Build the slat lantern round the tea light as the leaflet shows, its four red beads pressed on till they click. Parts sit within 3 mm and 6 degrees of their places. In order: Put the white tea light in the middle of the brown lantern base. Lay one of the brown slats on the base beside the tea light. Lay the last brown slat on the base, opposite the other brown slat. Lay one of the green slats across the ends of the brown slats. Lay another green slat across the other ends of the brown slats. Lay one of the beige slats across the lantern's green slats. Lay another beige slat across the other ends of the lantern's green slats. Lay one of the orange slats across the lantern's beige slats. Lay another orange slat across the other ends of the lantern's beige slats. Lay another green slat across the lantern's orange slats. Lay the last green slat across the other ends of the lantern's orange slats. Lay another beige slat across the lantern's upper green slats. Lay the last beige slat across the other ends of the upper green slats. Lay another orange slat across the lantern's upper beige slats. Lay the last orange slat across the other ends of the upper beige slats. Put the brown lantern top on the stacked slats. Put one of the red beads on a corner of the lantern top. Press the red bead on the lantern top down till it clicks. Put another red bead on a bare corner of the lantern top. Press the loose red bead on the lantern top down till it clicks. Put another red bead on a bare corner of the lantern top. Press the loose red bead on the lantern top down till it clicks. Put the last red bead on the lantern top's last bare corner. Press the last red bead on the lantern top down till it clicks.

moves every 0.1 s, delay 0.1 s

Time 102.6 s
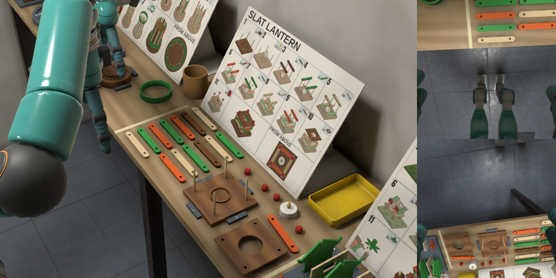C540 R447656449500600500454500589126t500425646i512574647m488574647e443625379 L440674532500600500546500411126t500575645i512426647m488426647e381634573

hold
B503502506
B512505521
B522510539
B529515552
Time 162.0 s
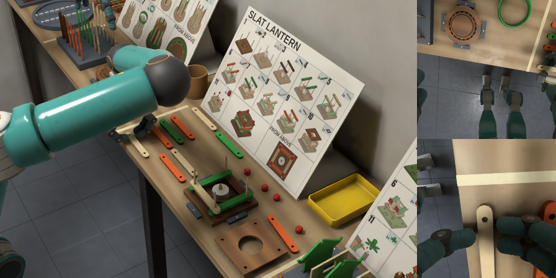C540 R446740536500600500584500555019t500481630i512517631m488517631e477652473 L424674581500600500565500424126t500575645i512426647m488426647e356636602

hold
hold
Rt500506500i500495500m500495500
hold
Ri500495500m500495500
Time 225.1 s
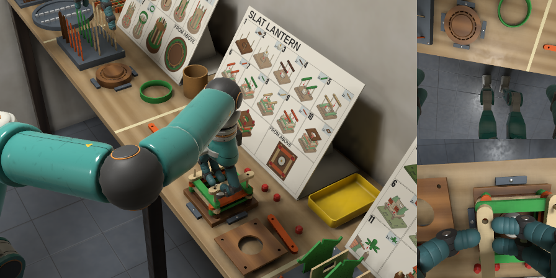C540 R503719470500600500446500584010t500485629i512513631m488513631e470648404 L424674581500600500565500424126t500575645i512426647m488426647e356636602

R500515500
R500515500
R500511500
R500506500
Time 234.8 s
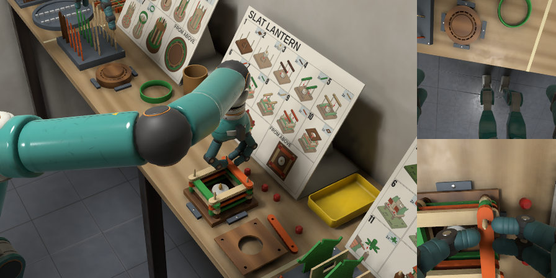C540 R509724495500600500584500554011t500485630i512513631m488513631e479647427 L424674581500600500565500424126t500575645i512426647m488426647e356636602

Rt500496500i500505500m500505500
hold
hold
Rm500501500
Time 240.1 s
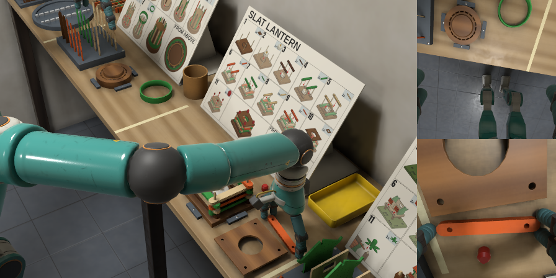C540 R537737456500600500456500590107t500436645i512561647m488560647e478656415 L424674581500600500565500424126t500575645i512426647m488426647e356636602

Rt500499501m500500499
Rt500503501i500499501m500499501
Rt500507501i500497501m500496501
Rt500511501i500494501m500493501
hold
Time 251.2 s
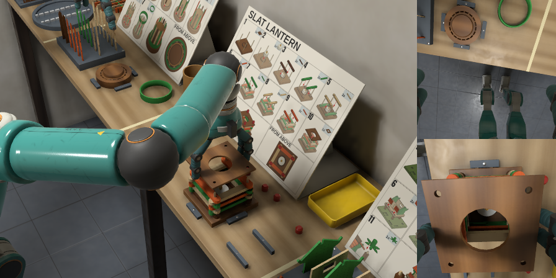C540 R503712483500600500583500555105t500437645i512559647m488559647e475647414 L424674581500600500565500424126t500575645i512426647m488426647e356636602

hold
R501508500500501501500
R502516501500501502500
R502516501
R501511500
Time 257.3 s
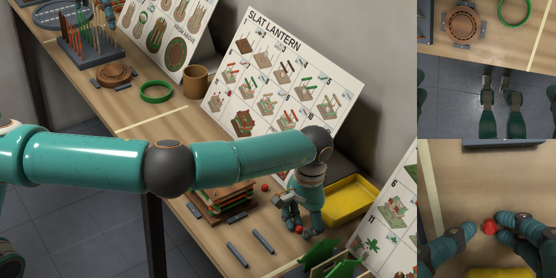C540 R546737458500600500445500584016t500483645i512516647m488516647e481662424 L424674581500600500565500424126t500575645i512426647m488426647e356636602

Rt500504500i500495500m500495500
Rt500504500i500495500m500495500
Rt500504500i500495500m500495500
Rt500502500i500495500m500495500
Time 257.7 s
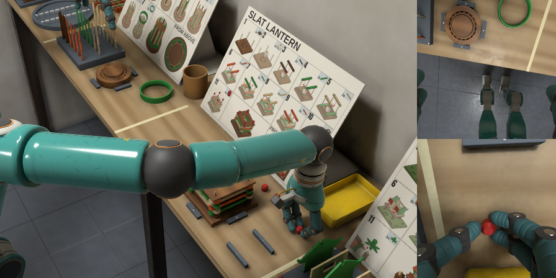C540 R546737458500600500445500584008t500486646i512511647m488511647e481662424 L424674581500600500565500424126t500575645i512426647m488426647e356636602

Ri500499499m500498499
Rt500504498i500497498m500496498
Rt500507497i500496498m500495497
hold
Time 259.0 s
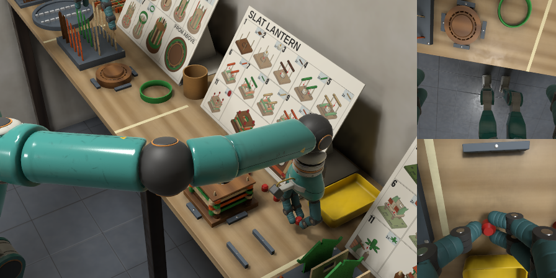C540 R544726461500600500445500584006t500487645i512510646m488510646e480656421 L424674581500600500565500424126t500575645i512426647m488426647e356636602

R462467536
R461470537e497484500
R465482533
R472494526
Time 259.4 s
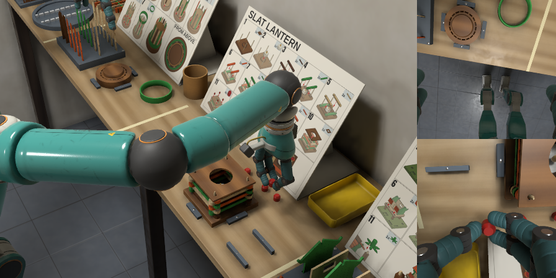C540 R527712476501600500445500584006t500487645i512510646m488510646e478650419 L424674581500600500565500424126t500575645i512426647m488426647e356636602

R484501515
hold
hold
hold
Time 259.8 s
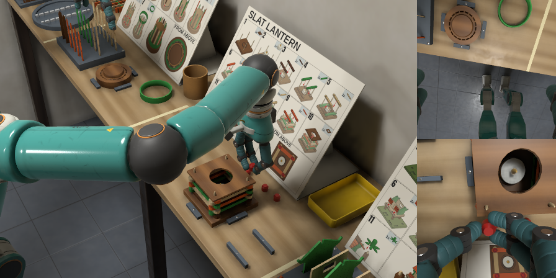C540 R521712481500600500445500584006t500487645i512510646m488510646e478650420 L424674581500600500565500424126t500575645i512426647m488426647e356636602

R495503496
R491507493
R493508494
R497508498
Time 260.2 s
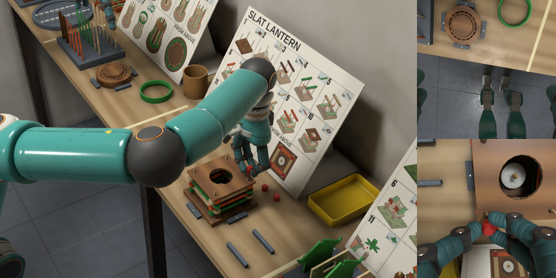C540 R518714479500600501445499584006t500487645i512510646m488510646e477650417 L424674581500600500565500424126t500575645i512426647m488426647e356636602

R500508500
R501507500
R500504500
hold
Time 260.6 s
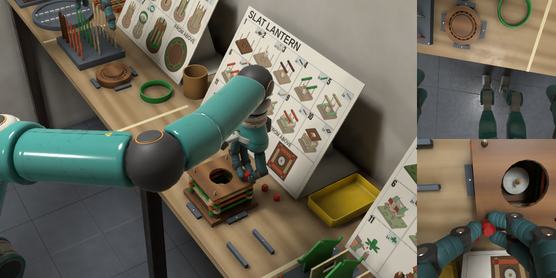C540 R519717479500600501445499584006t500487645i512510646m488510646e477651417 L424674581500600500565500424126t500575645i512426647m488426647e356636602

hold
hold
Rt500503499i500498499m500498499
Rt500499500i500499500m500499500
Rt500498500i500502500m500502500
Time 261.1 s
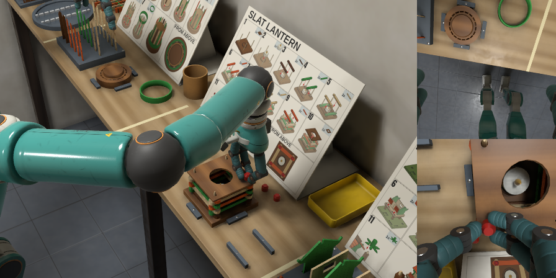C540 R518717479500600501445499584006t500487645i512510646m488511646e477651417 L424674581500600500565500424126t500575645i512426647m488426647e356636602

Rt500497500i500503500m500503500
Rt500497500i500505500m500504500
Rt500495500i500508500m500507500
hold
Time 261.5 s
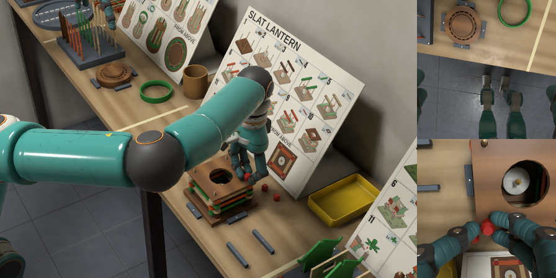C540 R518717479500600501445499584014t500483645i512514646m488515647e477651417 L424674581500600500565500424126t500575645i512426647m488426647e356636602

hold
hold
hold
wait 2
R500491500
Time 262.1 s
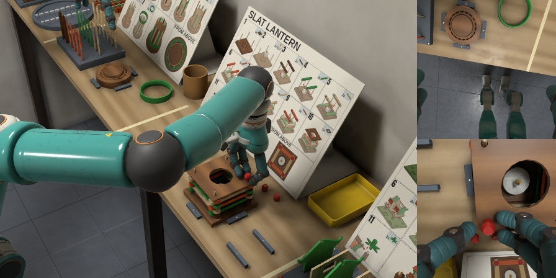C540 R518717479500600500445499584022t500480645i512519646m488519647e477651417 L424674581500600500565500424126t500575645i512426647m488426647e356636602

R499484501
R494487509
R490495516499500500500
R492502513
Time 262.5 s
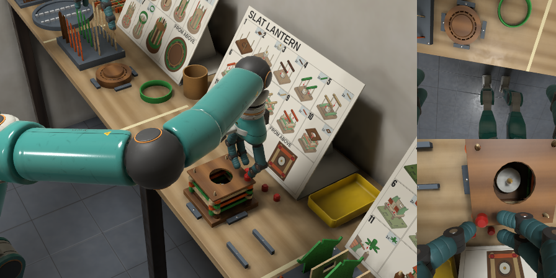C540 R515713484500600500445500583022t500480645i512519646m488519647e478650418 L424674581500600500565500424126t500575645i512426647m488426647e356636602

R497506505
R500508500
R500508499
R500510500
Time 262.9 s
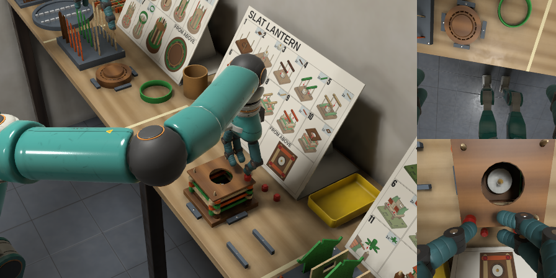C540 R515714484500600500445500584020t500482644i512519646m488519647e478650419 L423674581500600500565500424126t500575645i512426647m488426647e356636602

R500512500t500498501
R501511499t500497502
Rt500496503
R500511500t500495503
Rt500494504
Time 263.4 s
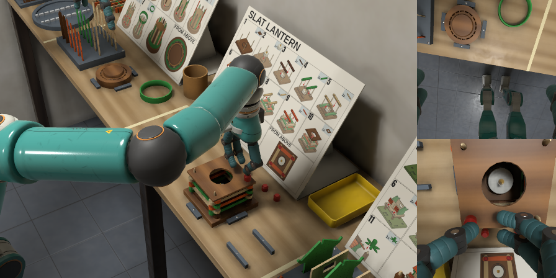C540 R515714484501600500445501584019t500483643i512519646m488519647e478651419 L423674581500600500565500424126t500575645i512426647m488426647e356636602

R500509500t500493504
R500500500t500493504
R501491503t500493504e499494502
R507485520
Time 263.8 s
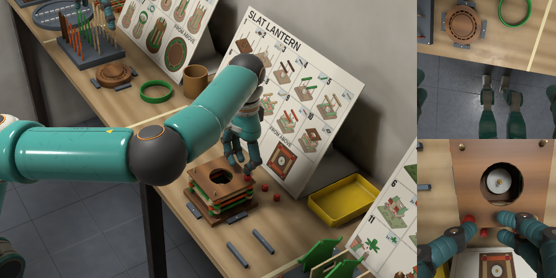C540 R515713485500600499445501584024t500478647i512519646m488519647e478650420 L424674582500600500565500424126t500575645i512426647m488426647e356636602

R511486538501500500500t500500499
R511511542t500503498
R510536535t500504498
R507542523
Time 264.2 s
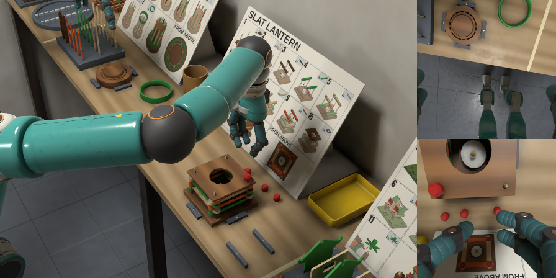C540 R520720502499600500445500584023t500479646i512519646m488519647e482653436 L424674582500600500565500424126t500575645i512426647m488426647e356636602

R504533513
R502518506
Re499498502
hold
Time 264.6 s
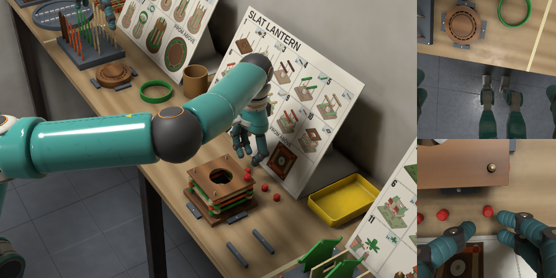C540 R520726505500600500445500584022t500480646i512519646m488519647e483656440 L424674581500600500565500424126t500575645i512426647m488426647e356636602

hold
R499511499
R498522498
R499521498
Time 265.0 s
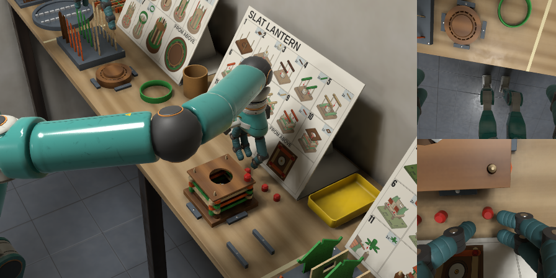C540 R520732504500600500445500584022t500480646i512519646m488519647e483658440 L424674581500600500565500424126t500575645i512426647m488426647e356636602

R500514499
R500511500
R500510500
R500506500
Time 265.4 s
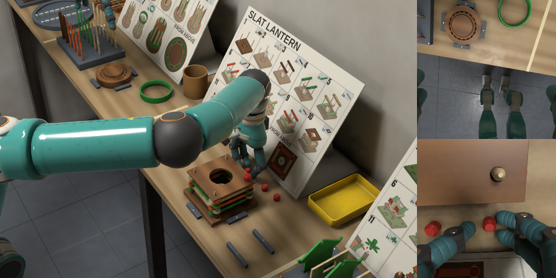C540 R520736504500600500445500584022t500480646i512519646m488519647e484660440 L424674581500600500565500424126t500575645i512426647m488426647e356636602

hold
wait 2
Rt500506499i500495500m500495500
hold
Rt500506500m500495500
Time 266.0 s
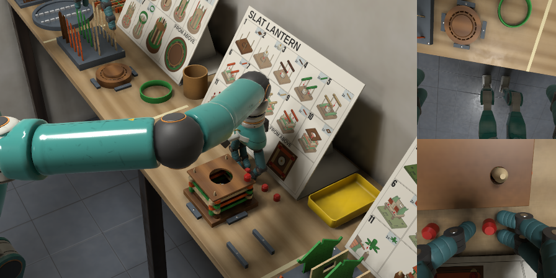C540 R520737504500600500445500584015t500483645i512516647m488516647e484660440 L424674581500600500565500424126t500575645i512426647m488426647e356636602

Rt500505500i500495500m500495500
Rt500504500i500495500m500495500
Rt500505500i500495500m500495500
Rt500501500i500499500m500499500
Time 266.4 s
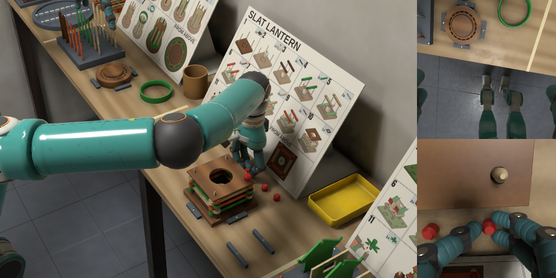C540 R520737504500600500445500584008t500487646i512512647m488512647e484660440 L424674581500600500565500424126t500575645i512426647m488426647e356636602

Rt500504498i500498499m500498499
Rt500507497i500496498m500495498
Rt500507497
Ri500495498m500494498
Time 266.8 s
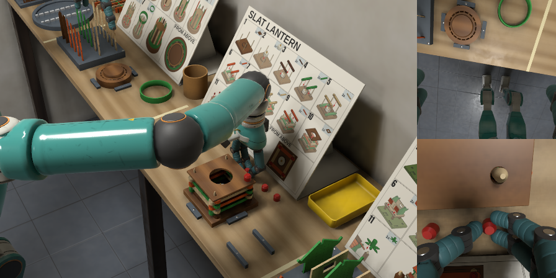C540 R520737504500600500445500584006t500489645i512512647m488512647e484660440 L424674581500600500565500424126t500575645i512426647m488426647e356636602

hold
Rt500506498
hold
hold
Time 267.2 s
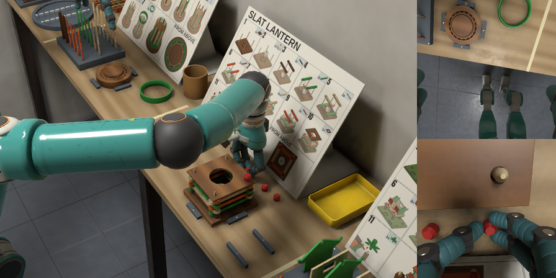C540 R520737504500600500445500584005t500489645i512510646m488512647e484660440 L424674581500600500565500424126t500575645i512426647m488426647e356636602

R500497501
R500491500
R499478500
R497465499
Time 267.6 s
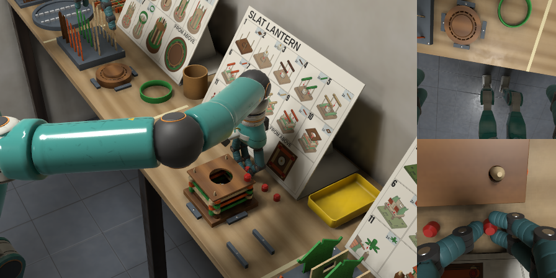C540 R520734504500600500445500584005t500489645i512511646m488512647e483659439 L424674581500600500565500424126t500575645i512426647m488426647e356636602

R492452496e495478490
R486447492e494475487
R479464488
R474487487
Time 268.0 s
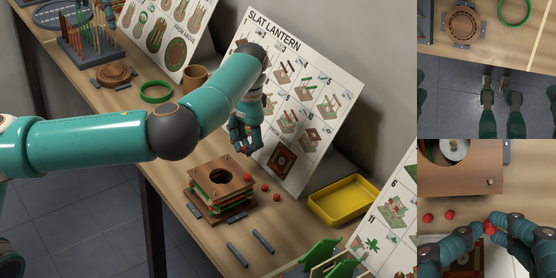C540 R514713501500600500445500584005t500489645i512511646m488512647e481650433 L424674581500600500565500424126t500575645i512426647m488426647e356636602

R483498491
hold
hold
hold
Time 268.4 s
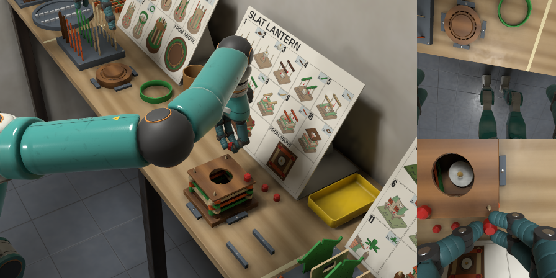C540 R510712498500600500445500584005t500489645i512511646m488512647e480649429 L424674581500600500565500424126t500575645i512426647m488426647e356636602

R495504497i500497499m500493497
R491508495
R494509496
R498508499
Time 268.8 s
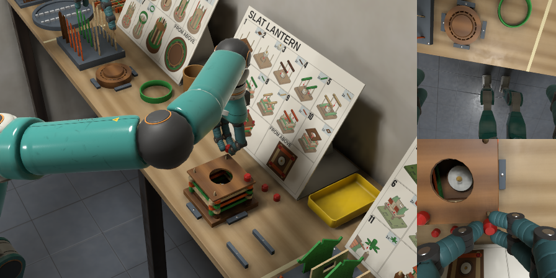C540 R507714497500600500445500584005t500489645i512511646m488511647e480650427 L424674581500600500565500424126t500575645i512426647m488426647e356636602

R500508500
R500508500
hold
hold
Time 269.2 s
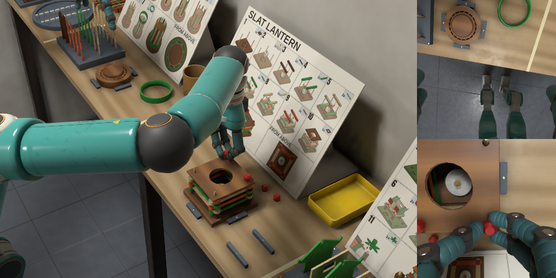C540 R507717497500600500445500584005t500489645i512511646m488511646e480651427 L424674581500600500565500424126t500575645i512426647m488426647e356636602

hold
Rt500503499i500498500m500497499
Rt500501500i500499500m500499500
Rt500498500i500502500m500502500
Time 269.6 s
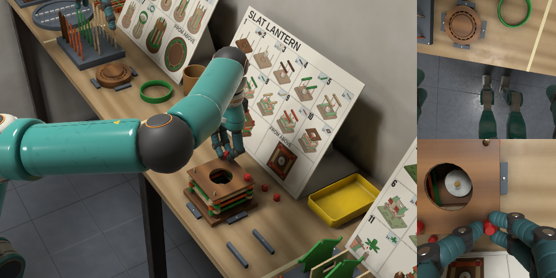C540 R507717497500600500445500584005t500489646i512511647m488511647e480651427 L424674581500600500565500424126t500575645i512426647m488426647e356636602

Rt500497500i500503500m500503500
Rt500496500i500504500m500504500
R500501500t500492500i500507500m500507500
Rt500494500i500507500
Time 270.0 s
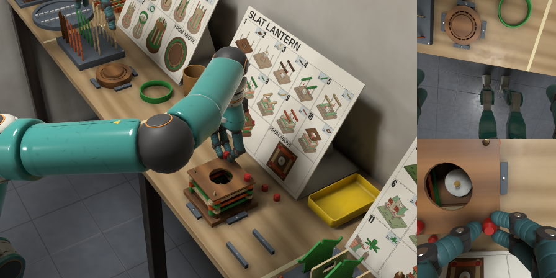C540 R507717497500600500445500584014t500484646i512515647m488515647e480651427 L424674581500600500565500424126t500575645i512426647m488426647e356636602

Ri500504500m500504500
hold
hold
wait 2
R500491500
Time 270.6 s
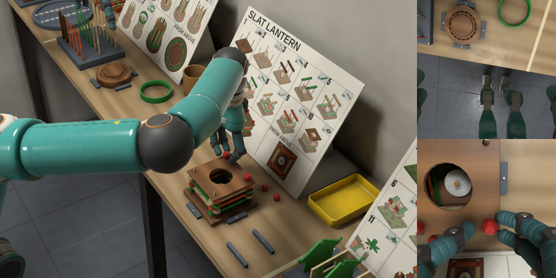C540 R507718497500600500445500584022t500480646i512519647m488519647e480651427 L424674581500600500565500424126t500575645i512426647m488426647e356636602

R499483502
R493486510
R488495517
R491502513
